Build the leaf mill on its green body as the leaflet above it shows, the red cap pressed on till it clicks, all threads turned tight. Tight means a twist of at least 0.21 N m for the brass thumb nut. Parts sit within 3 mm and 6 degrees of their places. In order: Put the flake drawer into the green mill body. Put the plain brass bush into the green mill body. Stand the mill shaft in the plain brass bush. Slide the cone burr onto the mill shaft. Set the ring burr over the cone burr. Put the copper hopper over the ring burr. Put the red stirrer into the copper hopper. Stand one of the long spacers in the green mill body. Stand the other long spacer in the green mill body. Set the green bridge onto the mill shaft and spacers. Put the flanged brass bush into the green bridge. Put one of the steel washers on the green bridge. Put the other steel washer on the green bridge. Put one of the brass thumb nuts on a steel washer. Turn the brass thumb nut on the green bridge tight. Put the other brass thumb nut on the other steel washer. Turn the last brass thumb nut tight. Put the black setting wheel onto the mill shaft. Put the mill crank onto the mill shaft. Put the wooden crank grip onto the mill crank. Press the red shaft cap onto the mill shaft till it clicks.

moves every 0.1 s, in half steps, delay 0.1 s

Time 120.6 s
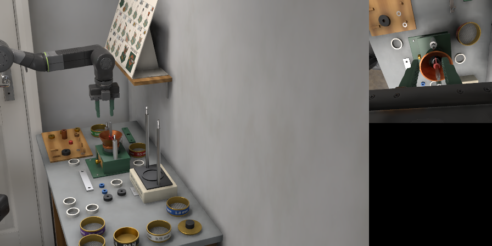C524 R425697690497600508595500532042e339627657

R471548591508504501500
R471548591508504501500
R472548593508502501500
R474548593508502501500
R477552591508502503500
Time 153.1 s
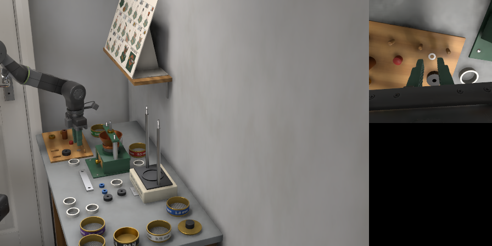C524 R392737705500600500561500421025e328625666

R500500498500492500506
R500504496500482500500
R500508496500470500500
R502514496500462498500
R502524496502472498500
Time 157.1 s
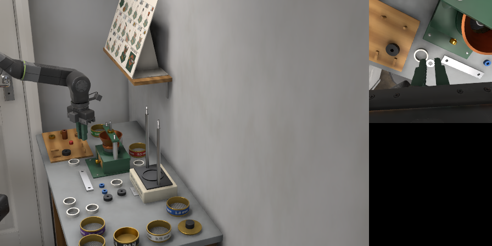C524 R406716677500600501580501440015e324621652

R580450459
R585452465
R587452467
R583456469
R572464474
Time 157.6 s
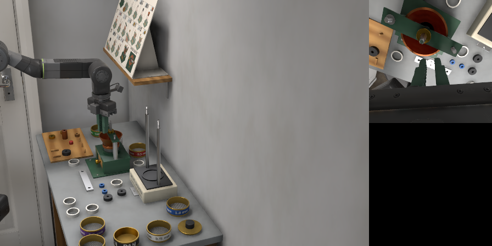C524 R431701666499600500580501440015e341627651

R545486483
R519504492
R506506497
hold
hold
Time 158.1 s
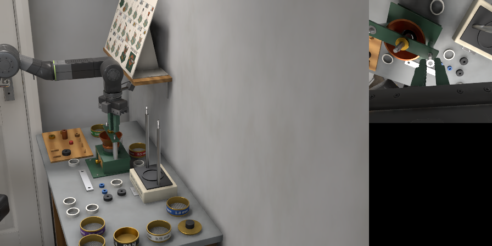C524 R438700663500600500580500440015e347630651

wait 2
R498508500
R498516500
R498518500
R498516500
R498512500
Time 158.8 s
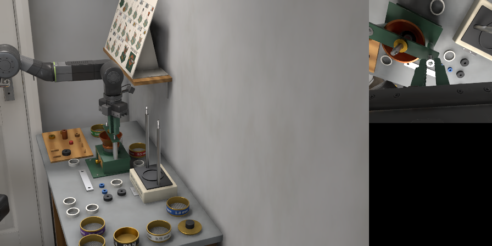C524 R438704663500600500580500440015e348630652

R498508500
hold
R498500498
hold
hold
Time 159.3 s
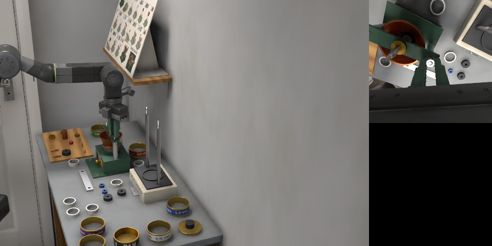C524 R438706663500600500580500440015e348630652

R498506500
R498514500
R498516500
R498512498
R498506498
hold
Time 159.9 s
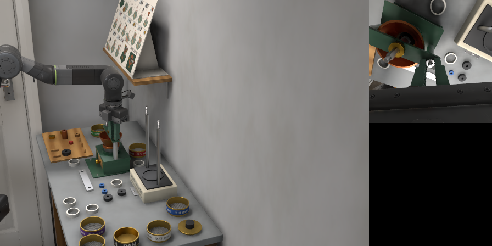C524 R438709663500600500580500440015e348631652

hold
R498500500500500500510
hold
hold
hold
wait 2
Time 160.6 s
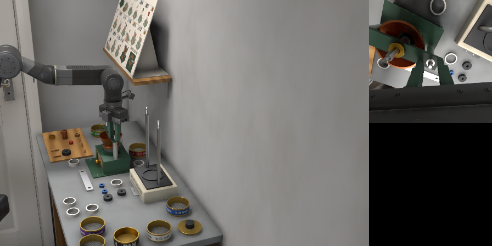C524 R438709663500600500580500440024e348631652

R498492498
R498480498
R492458505
R481434514502496498500
R461440532504490498500
R437474551504482498500
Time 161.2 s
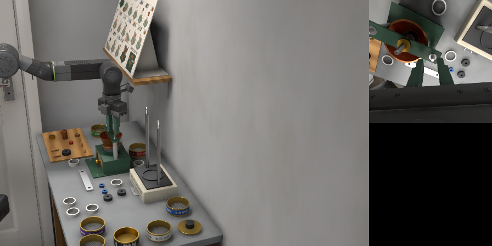C524 R437700665500600501580500441025e345629652

R422508562506478497500
R420526565508478495500
R422536564508478495500
R420540565506478497500
R420538565506478499500
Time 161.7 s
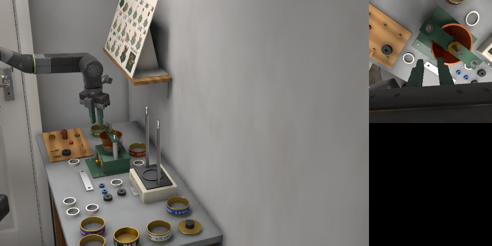C524 R415704683503600507591500459025e326621652

R420538565508478499500
R420538565508480497500
R420538565508480497500
R420538565508478499500
R420538565508478499500
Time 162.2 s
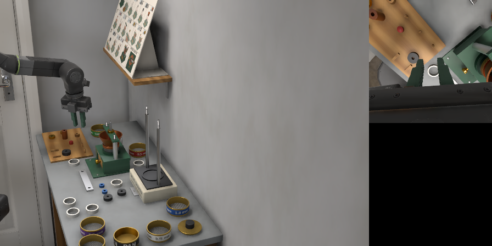C524 R395714699504599513597500476025e317619653

R420538565508478499500
R420538565508478499500
R420538565508478501500
R420538565508478501500
R424538562508480501500
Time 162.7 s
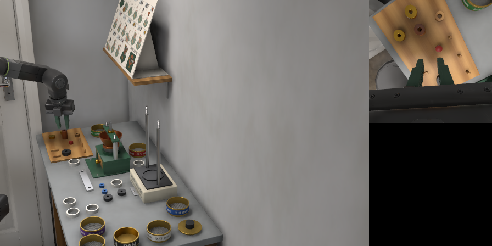C524 R371726719500598521600500500025e311619657

R428534558508480501500
R444530544506484501500
R468526523504492502500
R487518509
hold
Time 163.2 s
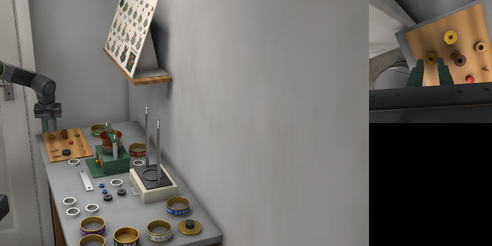C524 R357734731497597525599500513025e310620662

hold
hold
hold
R500500500500498500518
hold
hold
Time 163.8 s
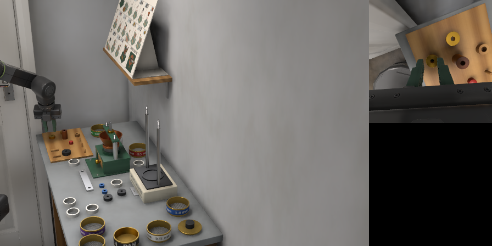C524 R357735731496597526599500514025e311620663

hold
hold
hold
R498500498
R500508498
R502516498
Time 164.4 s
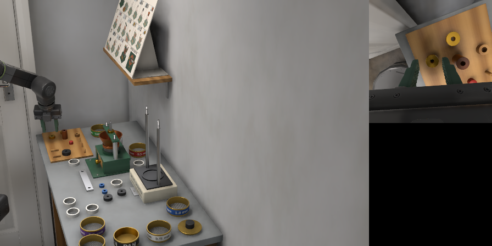C524 R357736731496597526599500514043e311620663

R502526498
R502532498
R502526500
R500516500
R498506498
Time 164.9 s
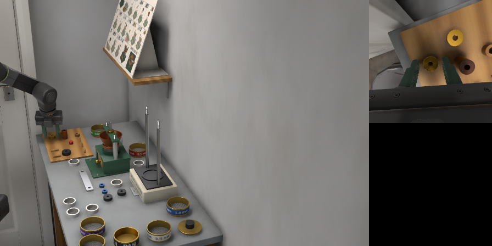C524 R358743731496597526599500514043e314622667

hold
hold
hold
R500500498500500500495
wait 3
R498498500500500500495
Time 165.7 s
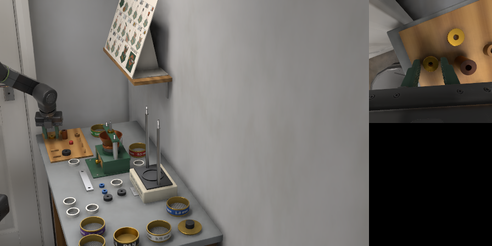C524 R358743731496597526599501514038e314622668

hold
R500498500500500500495
hold
R500500498500500500495
hold
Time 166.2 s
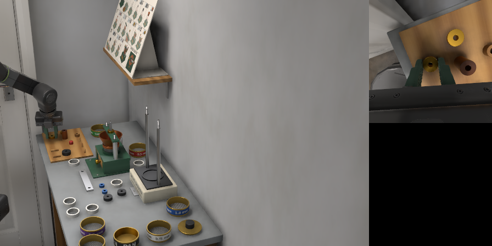C524 R358743731496597525599501514027e314622668

R498500498500500500495
hold
R498500498500500500504
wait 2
R500486498
R503474492
R519464468
